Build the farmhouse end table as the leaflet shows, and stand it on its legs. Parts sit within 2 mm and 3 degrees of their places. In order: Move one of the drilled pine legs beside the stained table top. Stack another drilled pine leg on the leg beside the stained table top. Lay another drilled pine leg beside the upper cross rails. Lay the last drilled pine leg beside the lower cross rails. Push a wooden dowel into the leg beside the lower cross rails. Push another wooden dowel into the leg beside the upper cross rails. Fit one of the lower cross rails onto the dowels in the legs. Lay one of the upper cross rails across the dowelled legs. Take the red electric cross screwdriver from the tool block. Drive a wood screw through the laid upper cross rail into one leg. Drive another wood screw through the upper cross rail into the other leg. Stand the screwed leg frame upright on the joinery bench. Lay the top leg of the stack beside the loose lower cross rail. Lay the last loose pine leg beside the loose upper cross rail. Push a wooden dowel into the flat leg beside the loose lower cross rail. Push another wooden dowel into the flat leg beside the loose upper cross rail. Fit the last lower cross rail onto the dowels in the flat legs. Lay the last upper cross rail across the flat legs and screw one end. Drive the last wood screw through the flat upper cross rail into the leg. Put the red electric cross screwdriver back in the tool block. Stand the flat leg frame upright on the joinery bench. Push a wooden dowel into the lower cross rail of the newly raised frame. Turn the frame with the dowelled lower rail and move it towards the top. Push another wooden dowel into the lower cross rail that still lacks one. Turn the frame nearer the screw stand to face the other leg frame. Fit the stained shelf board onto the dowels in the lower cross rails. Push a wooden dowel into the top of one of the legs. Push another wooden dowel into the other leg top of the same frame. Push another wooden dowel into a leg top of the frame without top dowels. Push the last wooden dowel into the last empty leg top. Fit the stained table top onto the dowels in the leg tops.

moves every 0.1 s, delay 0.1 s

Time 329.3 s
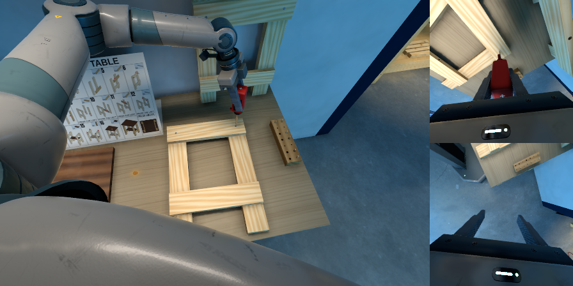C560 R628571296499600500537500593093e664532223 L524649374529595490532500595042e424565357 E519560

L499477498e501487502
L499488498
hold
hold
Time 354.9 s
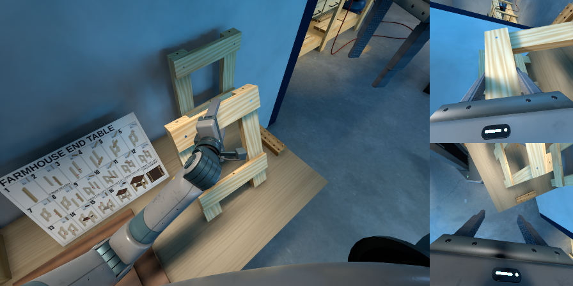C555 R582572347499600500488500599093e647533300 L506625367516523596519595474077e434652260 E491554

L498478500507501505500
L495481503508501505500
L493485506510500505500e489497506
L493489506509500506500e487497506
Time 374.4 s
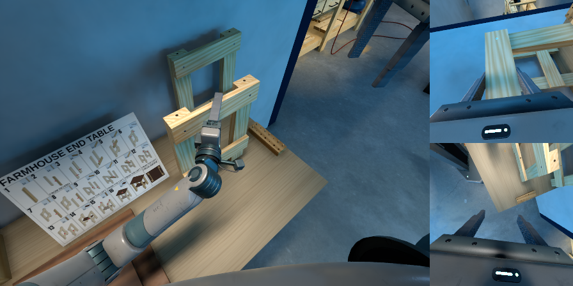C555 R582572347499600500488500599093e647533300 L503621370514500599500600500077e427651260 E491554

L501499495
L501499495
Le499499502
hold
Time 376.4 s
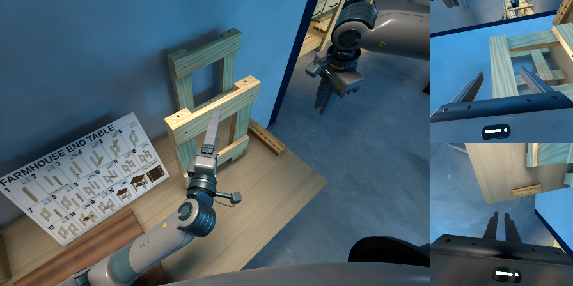C555 R584627368520597511465497594019e639552314 L501619346519503598498600498107e418654247 E491554

R501573527504491491500 L507461502486525508500e459460583
R500567525504492492500 L508458505484527509500e458447595
R500563524504492493500 L509458504484528510460e457434597
R500562523504492493500 L509458503484529512460e456421594
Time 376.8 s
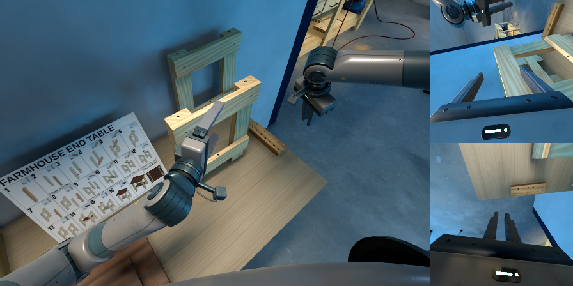C555 R584650376527595516457497590019e632561320 L503608346542520589488598484107e406641272 E491554

R501563524505492493500 L508461502485530514460
R501567525505491492500 L507465504486532517483
R501571527505491491500 L505469505487534520500
R500574529505490491500 L503476506490535523500
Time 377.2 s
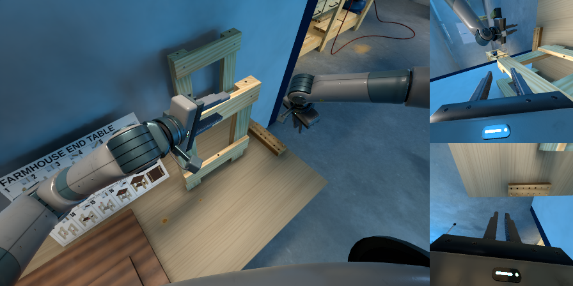C555 R585671384533592523449497586019e623572326 L506597348562540567466591477054e393613297 E491554

R500574529505490491500 L502483507493535525500
R500568526504491492500e457542514 L501490507496534526500
R500558522504492493500e460537511 L500496507499534526500
R500543517503494495500 L499499507500534526500
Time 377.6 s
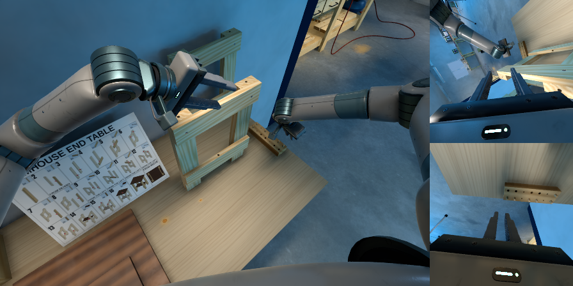C555 R585694392539587529440500580019e611585330 L507593350567563539436576489054e389587309 E491554

R499529512503496497500 L499502508501534527500
R499515507 L498502508501534527500
R499507502501499499500 L497502509502534528500
L497502509502534528500
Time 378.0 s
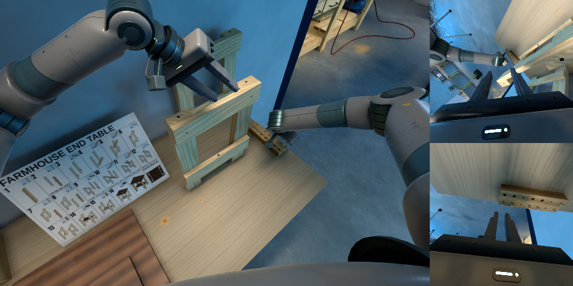C555 R585704396541585533437500578019e606590331 L507594353557581517418554516054e396570318 E491554

R500499500 L496502510502534528500
L495502511502533528500
L494501512502533528500
L493502511503532527500
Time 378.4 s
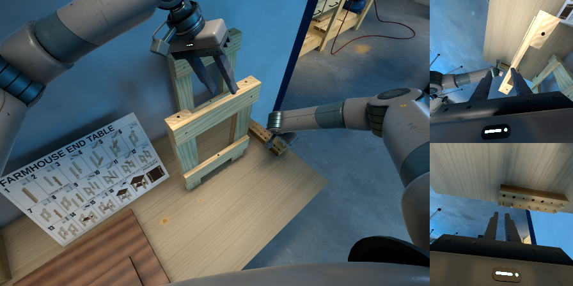C555 R585704396541585533437500577019e605590331 L506595357534594502417529548054e411557326 E491554

L493504511503530525500
L494513510503526521500
L495523509503521517500
L496527506503515511500
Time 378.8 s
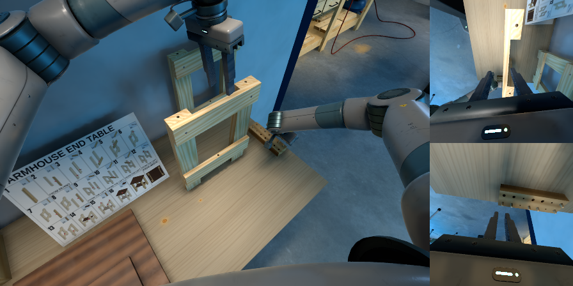C555 R585704396541585534437500577019e605590331 L504597361508600497432507573054e424550329 E491554

L497525504503509507500
L498516501
hold
hold
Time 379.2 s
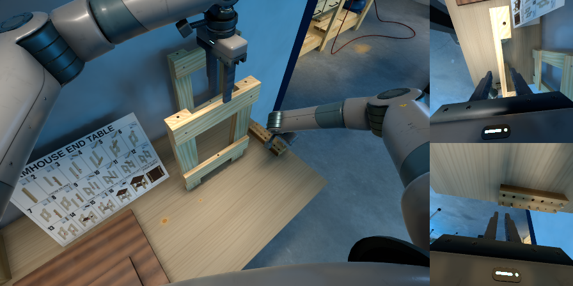C555 R585704396541585533437500577019e605590331 L504605362500600499439500579054e427552329 E491554

hold
hold
hold
hold
hold
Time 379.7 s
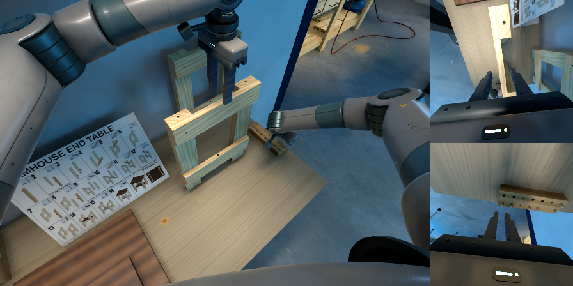C555 R585704396541585534437500577019e605590331 L504605362500600500439500579054e427552329 E491554

R499498498
R498497498 L498499498
hold
hold
hold
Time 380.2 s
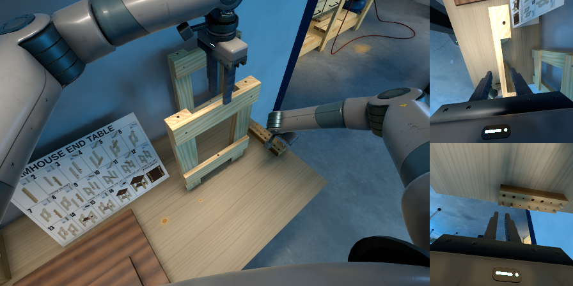C555 R585704396541585534437500577019e605590331 L504605362500600500439500579054e427552329 E491554

hold
R501505500
R502511501
R503520501
R503524502
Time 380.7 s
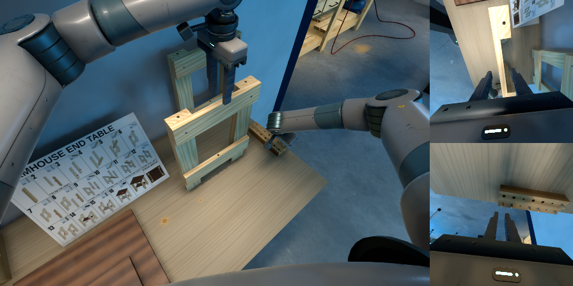C555 R585707397541585533437500578019e604592331 L504605362500600500439500579054e426552329 E491554

R502524501
R501520500
R500512499
hold
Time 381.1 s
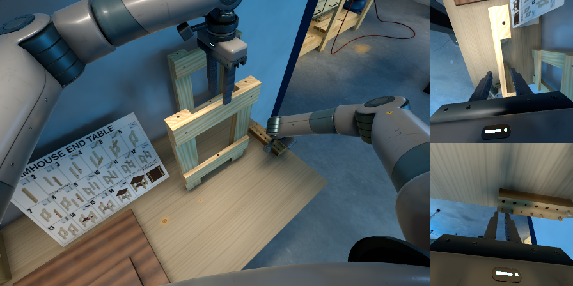C555 R586714397541585533437500578019e601597330 L504605362500600500439500579054e427552329 E491554

hold
R499499499500500500481
hold
hold
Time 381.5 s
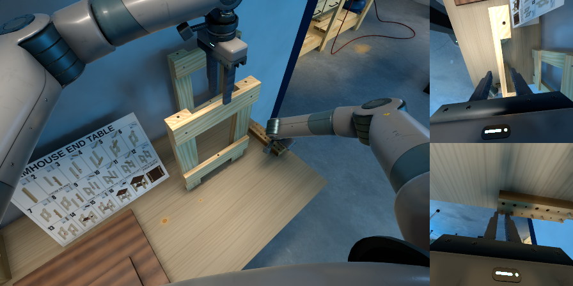C555 R586714397541585533437500577006e600597330 L504605362500600500439500579054e426552329 E491554

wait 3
L499504499
L499510499
L499518498
R500499499 L499524498
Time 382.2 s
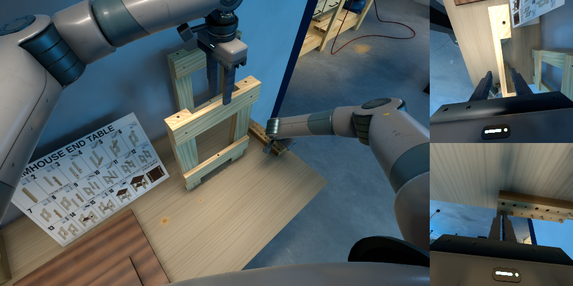C555 R586714397541585533437500578006e600597330 L504607363500600500439500579054e426553329 E491554

L499530498
L499534499
L499534499
L499531499
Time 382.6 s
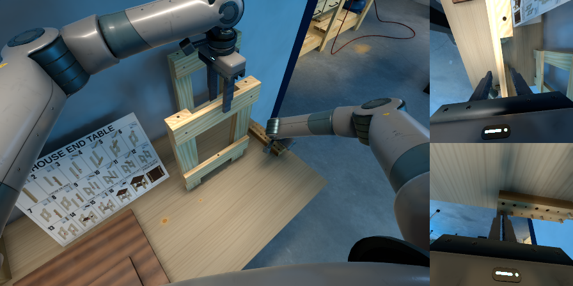C555 R586714397541585533437500577006e600597330 L504616362500600500439500579054e426560329 E491554

L499525498
L499518498
L499511498
hold
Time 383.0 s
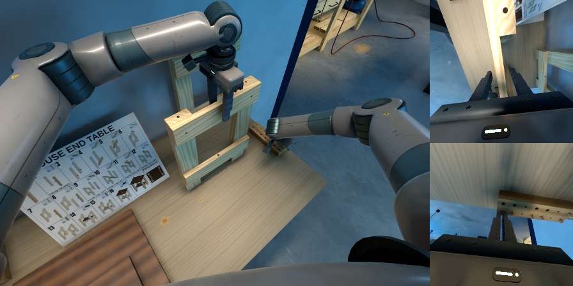C555 R586714397541585533437500577006e600597330 L504624362500600500439500579054e426564328 E491554

hold
L499500499500500499460
L499499499500500500460
L499499499500500500460
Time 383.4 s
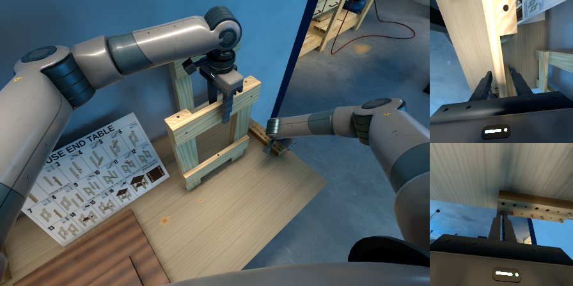C555 R586714397541585533437500577006e600597330 L504625362500600500439500579033e426565328 E491554

L499499499500500500482
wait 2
R500493499
R499487499
R499481499
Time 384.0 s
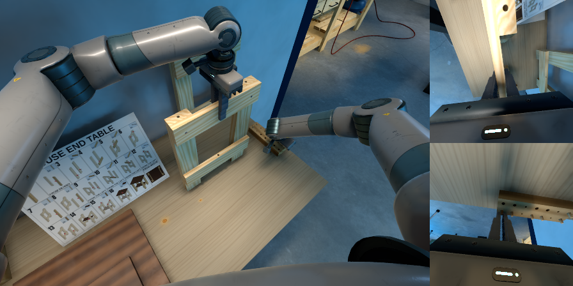C555 R586714397541585533437500578006e601596330 L504625362500600500440500580019e426565328 E491554

R498477499
R497474497500498500500
R493473495500495500500
R487474492500489500500
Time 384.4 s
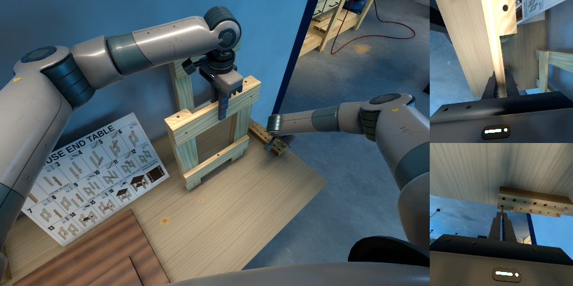C555 R586707397541585534436500577006e605592331 L504625362500600500440500580019e426565328 E491554

R478478488500483500500
R470479484500476500500
R463479480500470500500
R460479477500467500500
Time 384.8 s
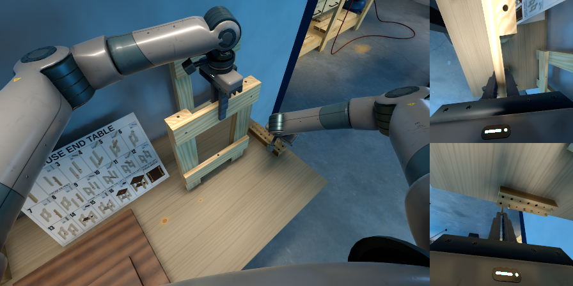C555 R579700394534585541423500564006e611586330 L504625362500600500440500580019e426565328 E491554

R457478476500466500500
R457479475500466500500e513483498
R455478475500465500500e512481499
R452476472500463500500e511479500
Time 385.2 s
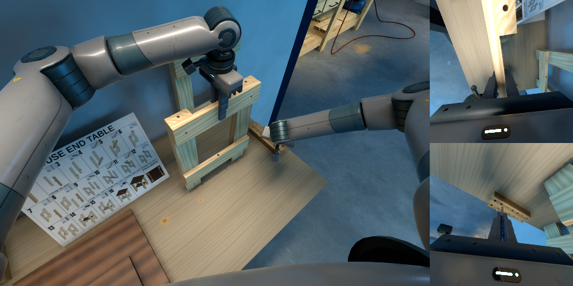C555 R566694387517585551405500532006e616581328 L503625363500600500440500580019e426565328 E491554

R449475469499460500500e514483496
R447473467499458500500e516489492
R446473467500457500500e517495489
R446473467500458500500e515494491
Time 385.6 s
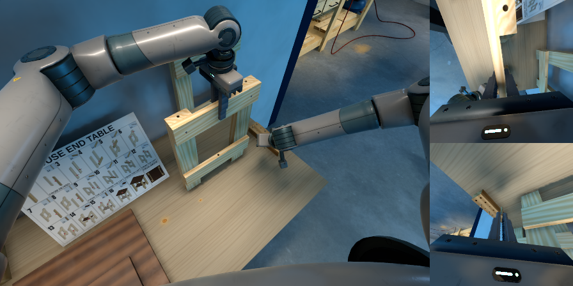C555 R551686378495585552401500490006e621576326 L504625363500600500440500580019e426564328 E491554

R449475467500460501500e512496492
R451475468500462501500e509496494
R454477469500464501500e505493498
R456478470500465500500e499489504
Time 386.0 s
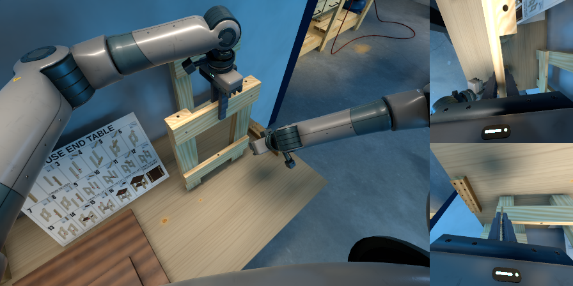C555 R536679368473585546414500450006e624575324 L503625363500600500440500580019e426564328 E491554

R456479472500466500500e494488508
R451482476500467500500
R446486484500470500500
R444493496500477500500
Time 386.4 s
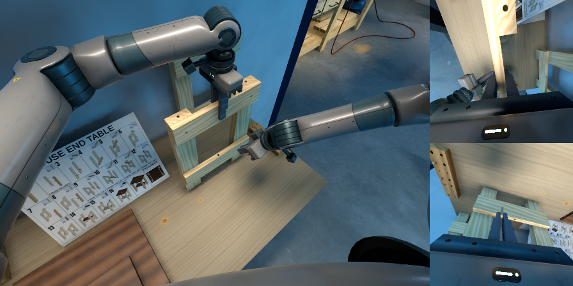C555 R521673360459585533437500422006e620572328 L503625363500600500440500580019e426565328 E491554

R446500506500485500500
R457503510500492500500
R469504510
R482502507
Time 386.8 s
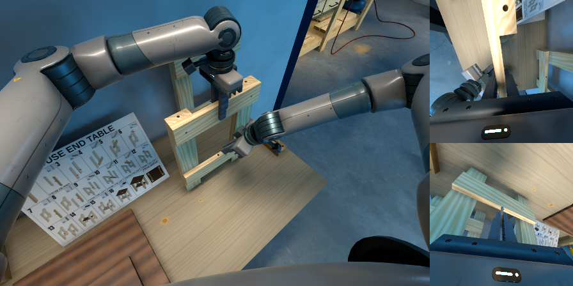C555 R506673361454585525451500413006e608570336 L504625363500600500440500580019e426564328 E491554

hold
hold
hold
hold
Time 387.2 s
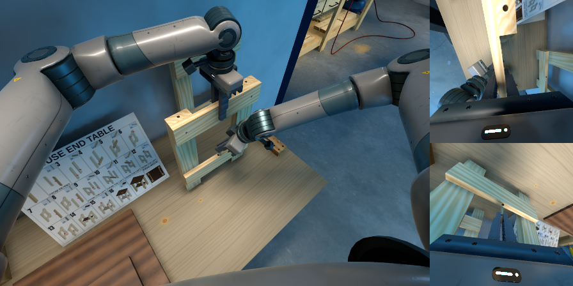C555 R503673363453585525452500412006e606571337 L504625363500600500440500580019e426565328 E491554

hold
R497503499
R495506500
R494510500
R495512500
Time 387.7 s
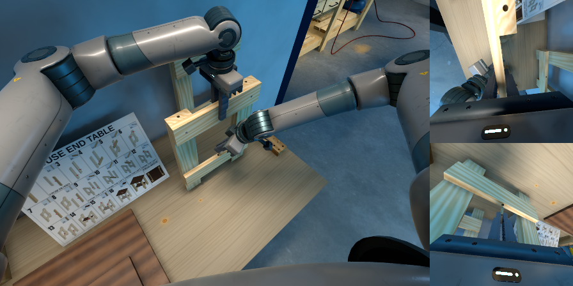C555 R502675363453585525452500412006e604572337 L504625363500600500440500580019e426565328 E491554

R497512499
R498510499
hold
hold
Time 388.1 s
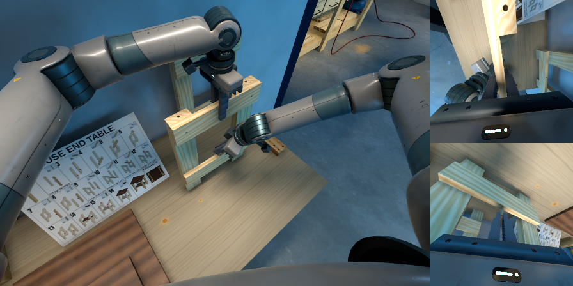C555 R501678363453585525452500412006e603575337 L504625363500600500440500580019e426565328 E491554

R499501499
hold
hold
R499503499
R499506499
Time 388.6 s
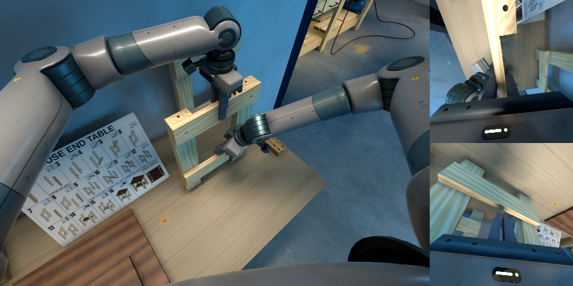C555 R501679364453585525452500412006e603575337 L504625363500600500440500580019e426565328 E491554

R499508499
R499509499500500500510
R499508499500500499509
hold
